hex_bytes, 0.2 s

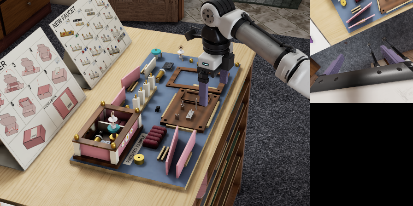R 137 750 1129, 0 100 0, 52 0 86, 110. Base. Camera 1060, -1 57 82, 100 2 0

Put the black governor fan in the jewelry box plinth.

80080080080080080000090176F801
